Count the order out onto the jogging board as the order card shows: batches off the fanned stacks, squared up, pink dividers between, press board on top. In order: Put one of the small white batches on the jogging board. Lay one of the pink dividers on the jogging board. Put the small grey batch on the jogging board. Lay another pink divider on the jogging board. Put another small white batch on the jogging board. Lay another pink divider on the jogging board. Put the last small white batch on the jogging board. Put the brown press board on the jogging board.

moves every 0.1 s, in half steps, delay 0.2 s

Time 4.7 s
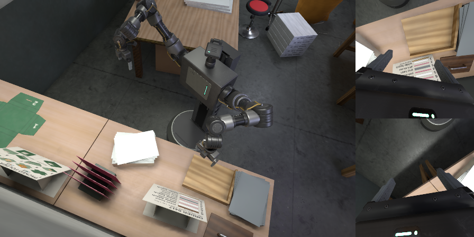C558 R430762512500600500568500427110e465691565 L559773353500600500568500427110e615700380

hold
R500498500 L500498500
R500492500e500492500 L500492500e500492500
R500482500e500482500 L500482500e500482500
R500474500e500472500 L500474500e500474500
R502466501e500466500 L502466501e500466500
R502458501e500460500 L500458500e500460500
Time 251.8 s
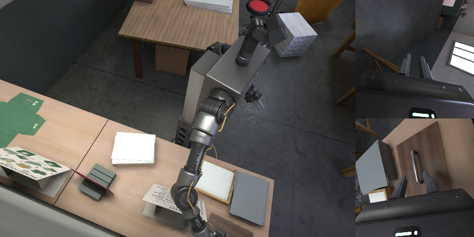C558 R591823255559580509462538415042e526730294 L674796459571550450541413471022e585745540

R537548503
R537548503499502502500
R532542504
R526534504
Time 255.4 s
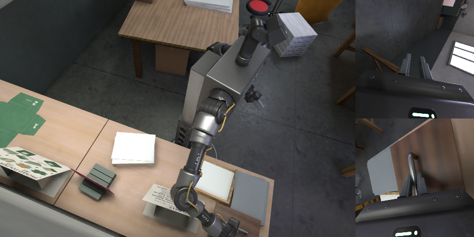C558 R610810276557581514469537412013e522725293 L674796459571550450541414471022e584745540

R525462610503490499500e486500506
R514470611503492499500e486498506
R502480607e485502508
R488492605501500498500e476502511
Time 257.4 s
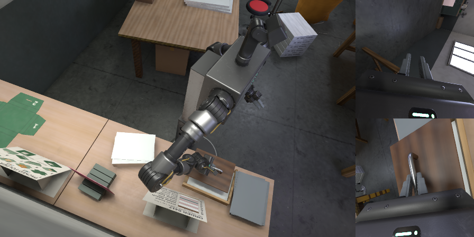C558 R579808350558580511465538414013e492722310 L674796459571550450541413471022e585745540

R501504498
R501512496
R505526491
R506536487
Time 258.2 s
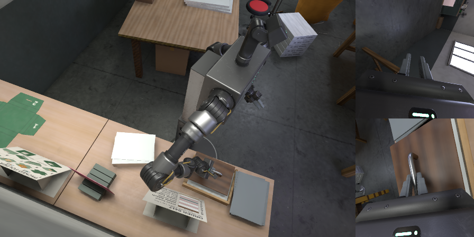C558 R581819347558580512465538414013e493728313 L674796459570550450541414471022e585745540

R505528485
R504518489
R503510490
R502504492
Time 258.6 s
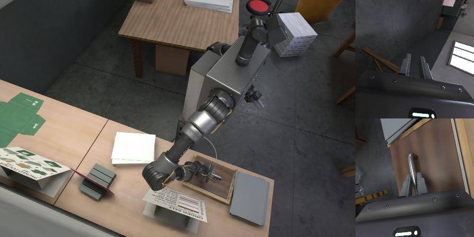C558 R582826344558580512465538415013e495732314 L674796459570550450541414471022e585745540

R502502494
R502502494
hold
R500500500
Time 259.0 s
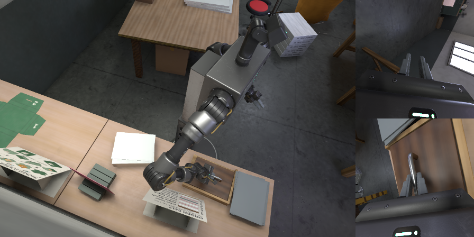C558 R583827342558580511465538414013e495733314 L674796459570550450541414471022e585745540

hold
hold
hold
R500500500
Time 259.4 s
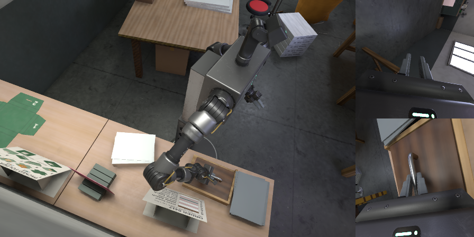C558 R583827342559580511465538414013e495733314 L674796459571550450541413471022e585745540

R500502500
hold
hold
hold
R498500499
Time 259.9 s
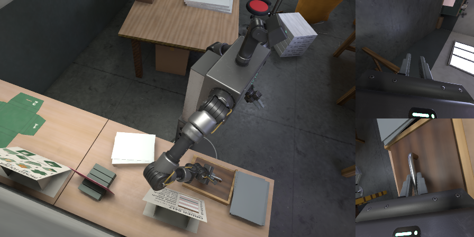C558 R583828342559580511465538414013e495733314 L674796459571550450541413471022e585745540

hold
R500504500500500500527
hold
R500502500
hold
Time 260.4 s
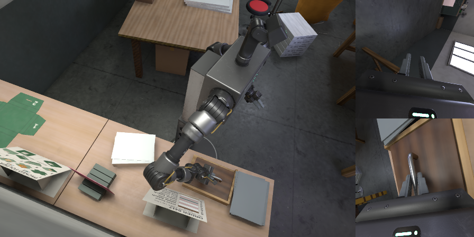C558 R583828342559580511465538414030e495733315 L674796459571550450541413471022e585745540

hold
hold
R498496499
R494490498
R486476498
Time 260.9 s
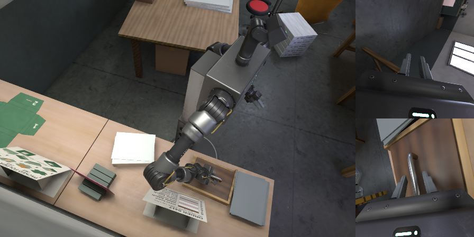C558 R583828342559580511465538414040e495733314 L674796459570550450541413471022e585745540

R478460497
R473440494
R470422495
R473412494
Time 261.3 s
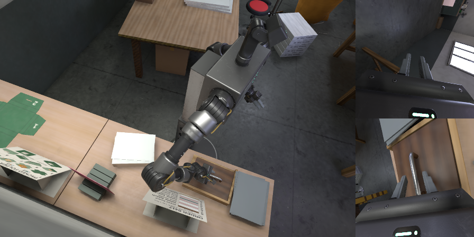C558 R578818341559580511465538414040e493725311 L674796459571550450541413471022e585745540

R476406495
R480418496
R486440498
R492468500
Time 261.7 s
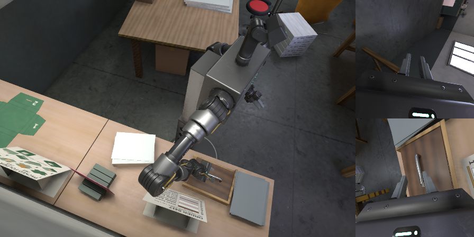C558 R574803340558580511465538414040e494706302 L674796459571550450541413471022e585745540

R498486499
hold
hold
hold
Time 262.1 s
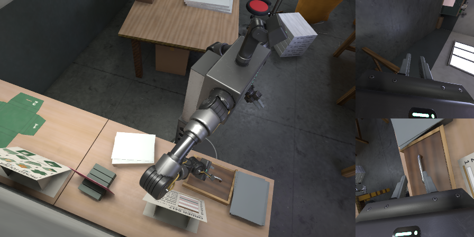C558 R573798340559580511465538414040e495701300 L674796459571550450541413471022e585745540

hold
hold
hold
hold
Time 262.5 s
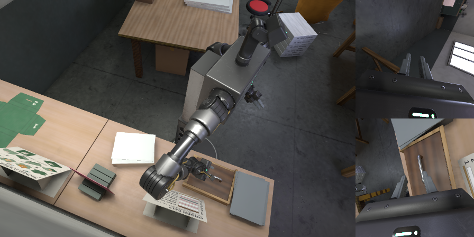C558 R573798340559580511465538414040e495702300 L674796459570550450541413471022e585745540

hold
hold
hold
hold
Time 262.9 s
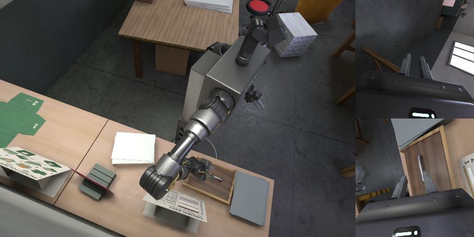C558 R573798340559580511465538414040e495702300 L674796459571550450541413471022e585745540

done
